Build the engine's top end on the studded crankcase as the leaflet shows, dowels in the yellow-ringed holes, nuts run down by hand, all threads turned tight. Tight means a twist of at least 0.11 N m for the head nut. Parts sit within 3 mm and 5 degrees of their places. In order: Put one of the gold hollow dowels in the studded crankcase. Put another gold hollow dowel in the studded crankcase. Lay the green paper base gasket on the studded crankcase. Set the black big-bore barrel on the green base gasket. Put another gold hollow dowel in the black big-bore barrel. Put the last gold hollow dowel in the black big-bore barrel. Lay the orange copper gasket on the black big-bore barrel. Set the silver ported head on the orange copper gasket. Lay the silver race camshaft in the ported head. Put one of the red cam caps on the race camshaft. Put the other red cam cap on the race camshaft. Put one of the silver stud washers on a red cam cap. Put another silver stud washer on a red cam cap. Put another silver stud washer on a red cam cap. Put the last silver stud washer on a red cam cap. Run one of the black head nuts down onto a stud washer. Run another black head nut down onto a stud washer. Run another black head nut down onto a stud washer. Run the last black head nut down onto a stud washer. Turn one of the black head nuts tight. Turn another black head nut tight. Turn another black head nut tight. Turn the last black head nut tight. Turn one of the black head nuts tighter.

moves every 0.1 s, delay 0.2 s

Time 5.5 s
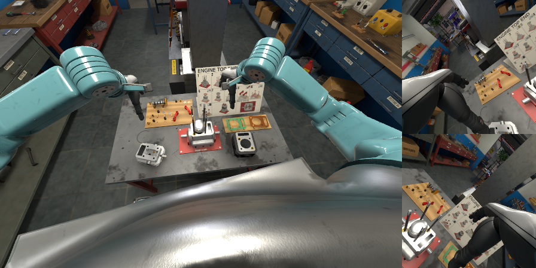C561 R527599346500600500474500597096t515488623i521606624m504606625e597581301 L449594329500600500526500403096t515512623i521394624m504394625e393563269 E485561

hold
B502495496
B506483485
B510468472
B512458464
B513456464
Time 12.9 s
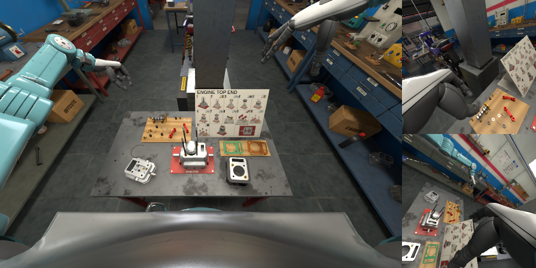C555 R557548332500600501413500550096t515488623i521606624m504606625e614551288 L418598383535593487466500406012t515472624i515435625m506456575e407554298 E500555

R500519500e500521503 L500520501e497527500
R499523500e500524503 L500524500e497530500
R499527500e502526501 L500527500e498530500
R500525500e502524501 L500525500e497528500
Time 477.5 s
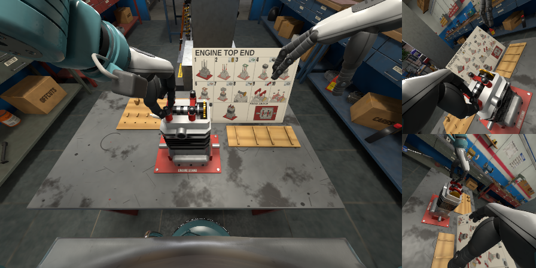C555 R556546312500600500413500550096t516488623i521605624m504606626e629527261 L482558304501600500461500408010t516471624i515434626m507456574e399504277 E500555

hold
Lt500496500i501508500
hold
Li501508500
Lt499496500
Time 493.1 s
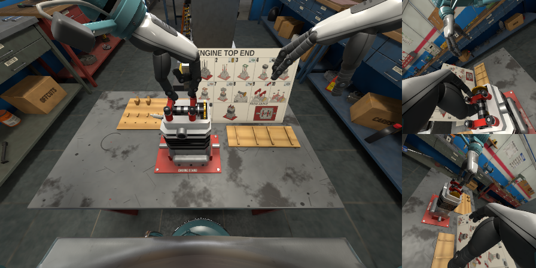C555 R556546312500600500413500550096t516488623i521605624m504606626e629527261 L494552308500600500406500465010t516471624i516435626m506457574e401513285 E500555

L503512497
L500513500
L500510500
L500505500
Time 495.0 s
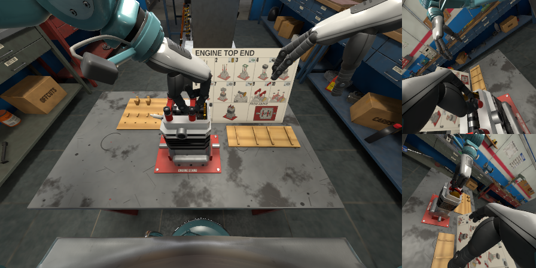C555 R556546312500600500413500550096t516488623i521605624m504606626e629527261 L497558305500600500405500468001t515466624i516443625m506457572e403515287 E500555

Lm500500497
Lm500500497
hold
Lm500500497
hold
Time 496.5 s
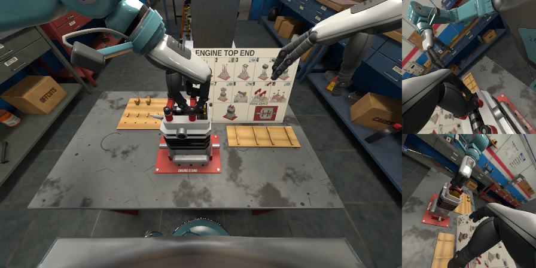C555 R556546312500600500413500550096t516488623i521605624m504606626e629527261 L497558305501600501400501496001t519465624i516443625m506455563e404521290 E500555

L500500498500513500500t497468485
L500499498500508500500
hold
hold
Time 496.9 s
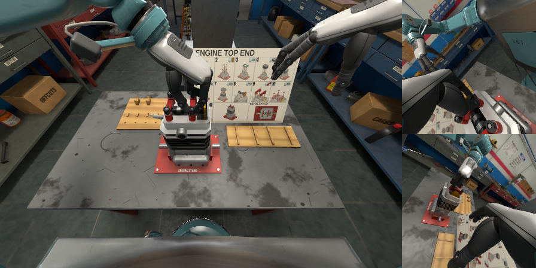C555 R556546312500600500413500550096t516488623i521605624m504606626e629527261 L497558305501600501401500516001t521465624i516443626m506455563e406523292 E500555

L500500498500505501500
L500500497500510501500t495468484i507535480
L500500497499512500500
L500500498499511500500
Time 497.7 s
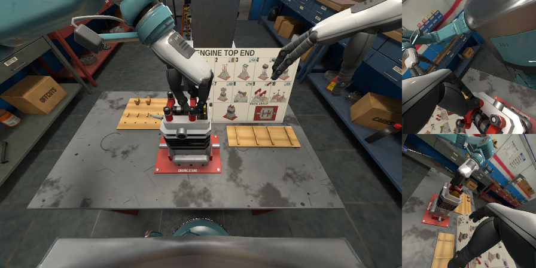C555 R556546312500600500413500550096t516488623i521605624m504606626e629527261 L497558305501600501406500534001t521465624i516443626m506455563e410526294 E500555

L500500498500505500500
L500500498500508500500
L500499498499506501500t492468484
hold
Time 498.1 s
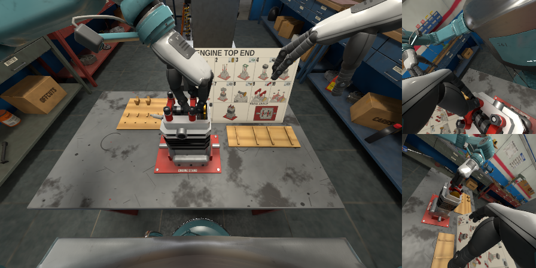C555 R556546312500600500413500550096t516488623i521605624m504606626e629527261 L497558305501600501407501537001t521465624i516443626m506455563e410526295 E500555

hold
hold
L500500499500500500500
Lt491468484i507536479
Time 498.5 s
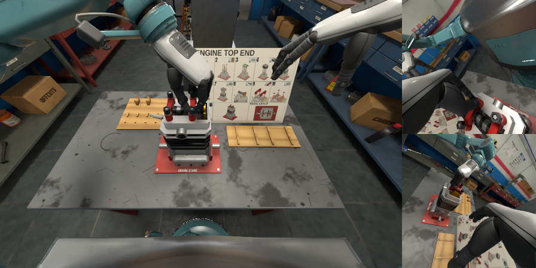C555 R556546312500600500413500550096t516488623i521605624m504606626e629527261 L497558305500600500409500541001t521465624i516443626m506455563e411527295 E500555

hold
hold
L500500500500500500500
Lt490468484
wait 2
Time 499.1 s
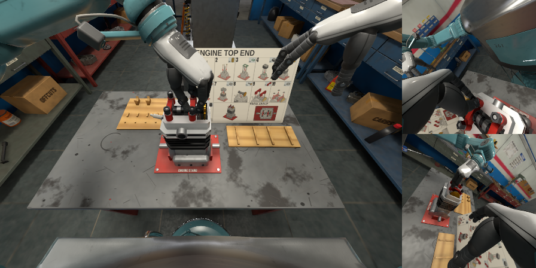C555 R556546312500600500413500550096t516488623i521605624m504606626e629527261 L497558306501600500409501540001t520465624i516443626m506455563e411527295 E500555

Lt492477490i505527487
Lt497493498i502508497
Lt500501500i500499500
Lt500501500i500499500
Lt499502500i499499500
Lt499502500i500498500
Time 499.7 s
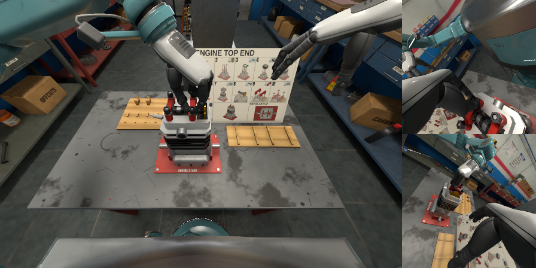C555 R556546312500600500413500550096t516488623i521605624m504606626e629527261 L497558306501600500409501541003t521466624i516441626m506455563e411527295 E500555

Lt498506500i500494500m500500502
Lt496506500i500493499
Lt495504500i499495499m500501507
Lt496500500i499499499m500501504
Li500501500m500503505
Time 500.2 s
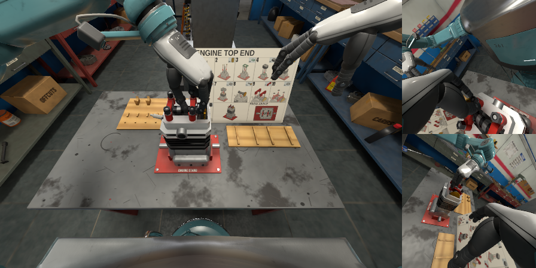C555 R556546312500600500413500550096t516488623i521605624m504606626e629527261 L497558305501600500409501541012t519472624i516435625m506455565e411527295 E500555

Lm500501504
hold
Lm500500502
L500499500500499500500m500499502
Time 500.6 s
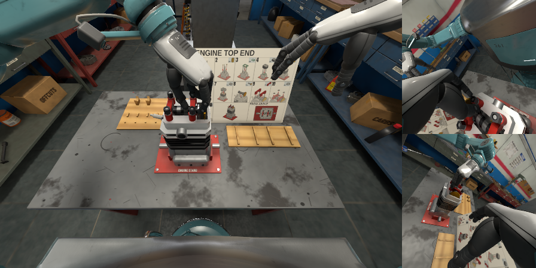C555 R556546312500600500413500550096t516488623i521605624m504606626e629527261 L497558306501600500409501541010t516472624i515434625m506458571e411527295 E500555

L500495499500492501500
L499492498500485501500
L499490498500482500500m500499501
L500490500500481500500
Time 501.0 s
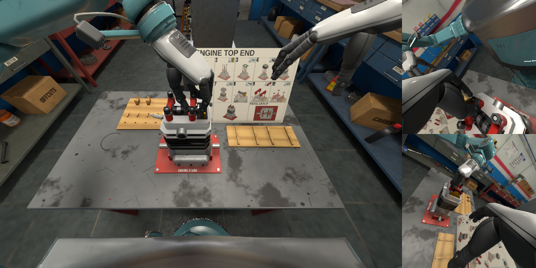C555 R556546312500600500413500550096t516488623i521605624m504606626e629527261 L497557305500600500406500533011t516472624i516435625m507457573e410525294 E500555

L500492502500481500500
L500494503500481500500e491486491
L499496504500481500500e491485490
L499497506500481499500
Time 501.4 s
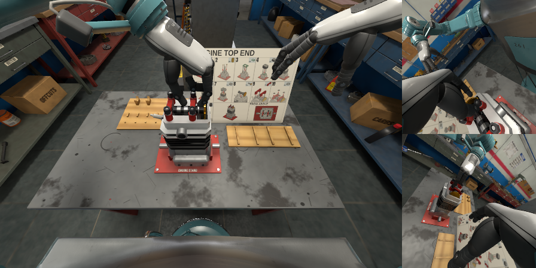C555 R556546312500600500413500550096t516488623i521605624m504606626e629527261 L497553305500600500400500506011t516472624i516435625m507456574e406519291 E500555

L500499507500481499500
L500501508500481500500
L500500508500481500500
L500499508500481500500
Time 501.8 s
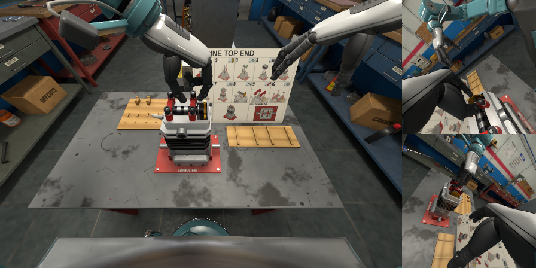C555 R556546312500600500413500550096t516488623i521605624m504606626e629527261 L497553308500600500403500477011t516472624i516435625m507456574e404515288 E500555

L499499508500481500500
L500500507501481500500e503485494
L500501507500481500500e506485495
L500500508500481500500
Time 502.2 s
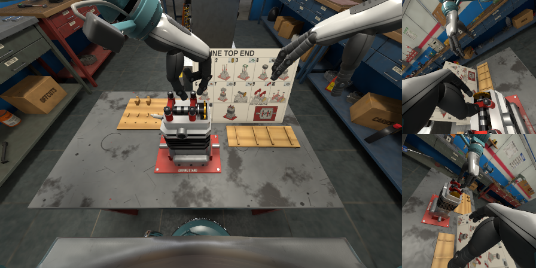C555 R556546312500600500413500550096t516488623i521605624m504606626e629527261 L497552312500600500413500450011t516472624i516435625m507456574e405510286 E500555

L500500508500481500500
L500500507500481500500
L499500507500481500500
L500500508500481500500
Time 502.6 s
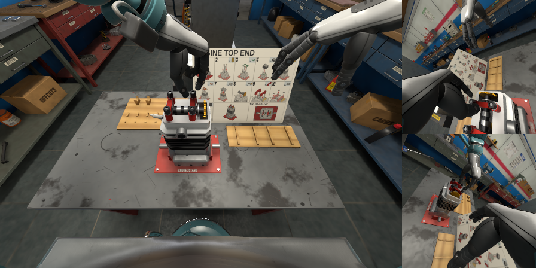C555 R556546312500600500413500550096t516488623i521605624m504606626e629527261 L497552315500600500431500427011t516472624i516435625m507456574e408504284 E500555

L500500508500481500500
L500502507500482500500e514487498
L500506505501487500500e511491499
L500511503501493501500
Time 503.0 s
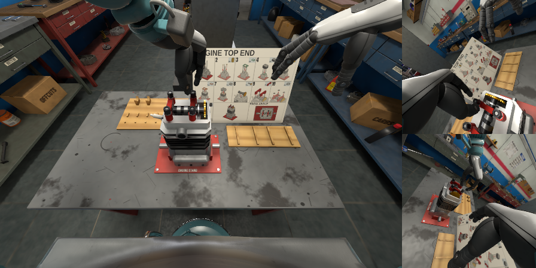C555 R556546312500600500413500550096t516488623i521605624m504606626e629527261 L497552318501600500451500413011t516472624i516435625m507456574e412501284 E500555

L500513501500497501500
L500512500
hold
hold
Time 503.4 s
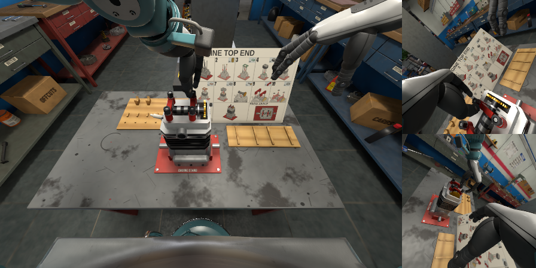C555 R556546312500600500413500550096t516488623i521605624m504606626e629527261 L497556319500600500464500407011t516472624i516435625m507456574e415499285 E500555

hold
L500501500
hold
hold
hold
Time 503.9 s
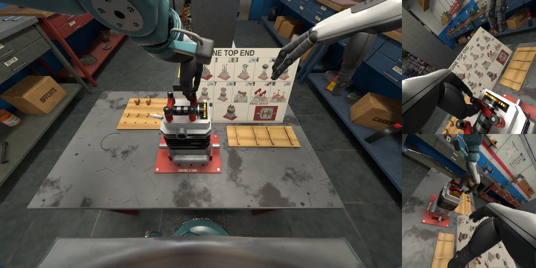C555 R556546312500600500413500550096t516488623i521605624m504606626e629527261 L497558319500600500464500407011t516472624i516435625m507456574e415500286 E500555

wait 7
Lt500496500i500504500
hold
Lt499496500i500504500
Lt499496500i500504500
Li500504500
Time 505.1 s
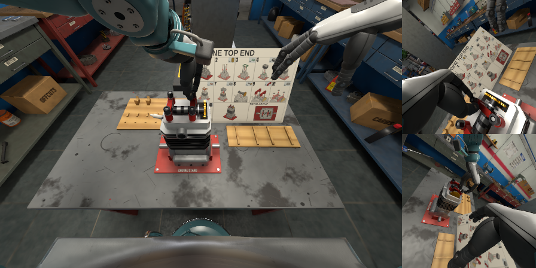C555 R556546312500600500413500550096t516488623i521605624m504606626e629527261 L497558319500600500464500407006t516469624i516438625m507456574e415500286 E500555

Lt500496500i500504500
Lt501495498i501506498
Lt502482493i503518492m500500498
Lt504470486i506529485m500500497
L500499499t504467484i507532483
Lm500500497
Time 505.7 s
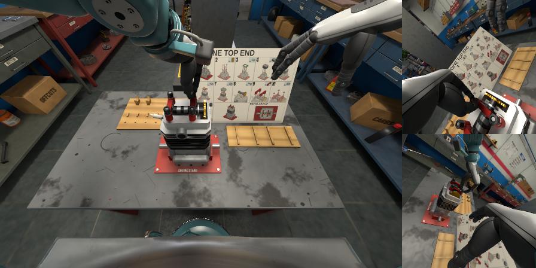C555 R556546312500600500413500550096t516488623i521605624m504606626e629527261 L497558319500600500464500407000t515464624i516442625m507456572e415500285 E500555

Lm500500497
Lm500500497
Lm500500497
hold
Lm500500497
hold
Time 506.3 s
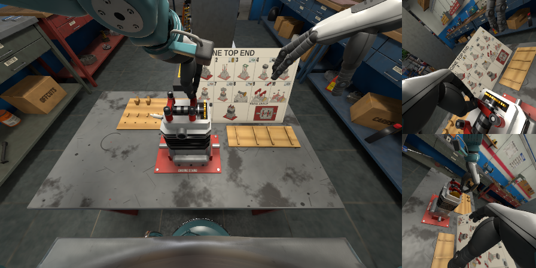C555 R556546312500600500413500550096t516488623i521605624m504606626e629527261 L497558319500600500464500407000t515464623i516442625m507456567e415500285 E500555

L501499500500503500500m500500497
L501499500500509500500
L500499500500513499500
L501499500500514499500m500499498
L501499500500514500500
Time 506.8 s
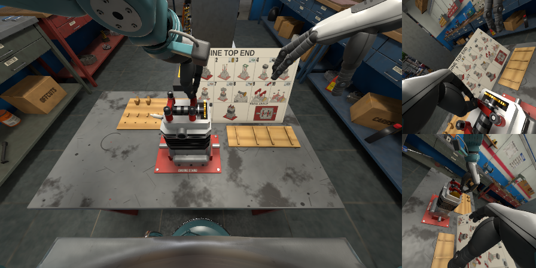C555 R556546312500600500413500550096t516488623i521605624m504606626e629527261 L497558319500600500458500409000t516464623i516442625m507456564e414501286 E500555

L501499500500514500500
L501499499500514500500
L502499499500514500500e493506500
L502499499499515500500t499469485i507532483
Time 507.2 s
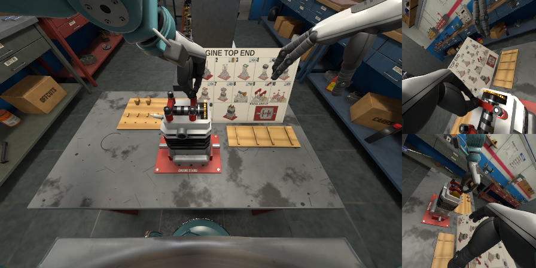C555 R556546312500600500413500550096t516488623i521605624m504606626e629527261 L497558320500600500439500421001t519464624i516442625m507455563e409506286 E500555

L502499499499515500500
L502499499500511500500
L502499498500506500500
Lt495469484i507532482
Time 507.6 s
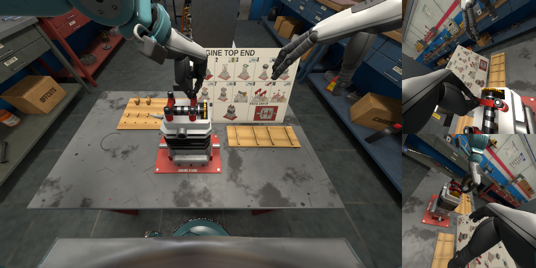C555 R556546312500600500413500550096t516488623i521605624m504606626e629527261 L497558320500600500425500434001t521464624i516442625m507455563e407509286 E500555

hold
hold
L503499498500504499500t494470485
L503499498500508499500
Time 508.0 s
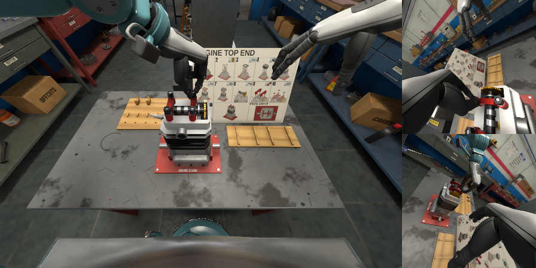C555 R556546312500600500413500550096t516488623i521605624m504606626e629527261 L496558320500600500422500437000t522464623i516442625m507455563e407510287 E500555

hold
Lt493470485
hold
hold
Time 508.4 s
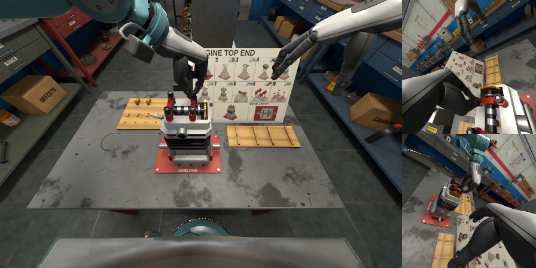C555 R556546312500600500413500550096t516488623i521605624m504606626e629527261 L497558320501600500418501442000t522464623i516442625m507455563e406511287 E500555

L501500500500500500500t492469485i507533482
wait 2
L501500499t491469484i507533481
L500500500500500500500
hold
Lt490469484
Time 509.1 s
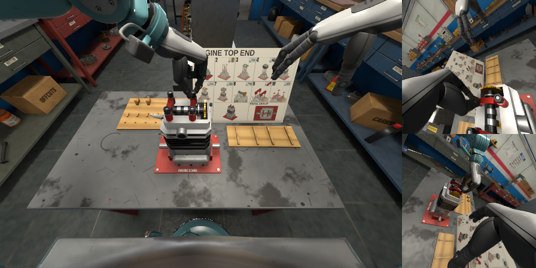C555 R556546312500600500413500550096t516488623i521605624m504606626e629527261 L496558320501600501419501441001t521464624i516442625m507455563e406511287 E500555

hold
Lt493477490i505525488
Lt497493498i501508498
Lt500501500i500499500
Lt500501500i500499500
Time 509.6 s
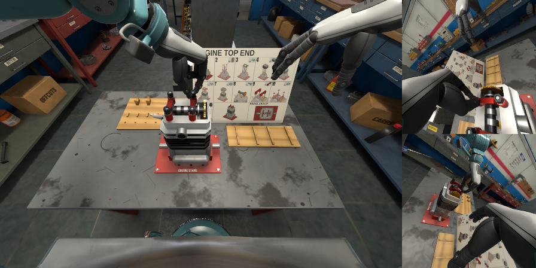C555 R556546312500600500413500550096t516488623i521605624m504606626e629527261 L496558320501600501419501441001t521464624i516442625m507455563e406511287 E500555

Lt499502500i500498500
Lt499502500i500498500
Lt498505500i500496500m500500502
Lt495506500i500495500m500501505
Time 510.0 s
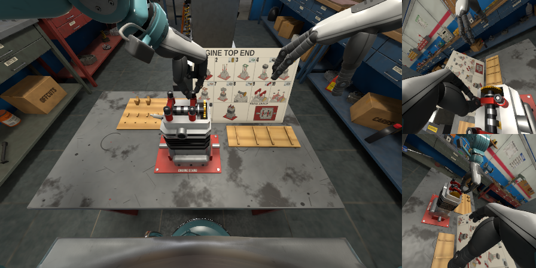C555 R556546312500600500413500550096t516488623i521605624m504606626e629527261 L496558320501600501419501442005t522467624i516439625m507455563e406511287 E500555

Lt494504500i499497500m500503506
Lm499500505
Lm499500503
Lm500500502
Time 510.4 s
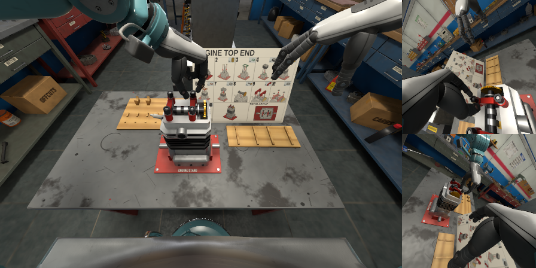C555 R556546312500600500413500550096t516488623i521605624m504606626e629527261 L496558320501600501419501442011t517472624i515435625m507457568e406511287 E500555

Lm500500502
Lm500500502
L500498500m500500502
L502492499499502500500m500500502
L501487497m500500502
L494487496500500501500m500500502
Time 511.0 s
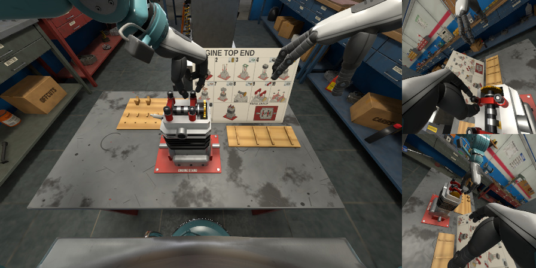C555 R556546312500600500413500550096t516488623i521605624m504606626e629527261 L496557320501600500419501442011t516472624i515434625m506457571e406511287 E500555

L483489496500497501500m500500502
L469490493500495500500
L457490490500494500500e465503474
L451491488500493500500e463505469
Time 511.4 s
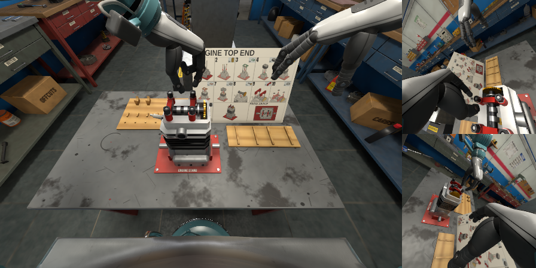C555 R556546312500600500413500550096t516488623i521605624m504606626e629527261 L492552318500600500419500441011t516472624i515434625m507457573e400510283 E500555

L449492488499493500500e462510466
L448491488499493500500e465512464
L447491489499493500500e468515463
L447491488499492501500e472516463
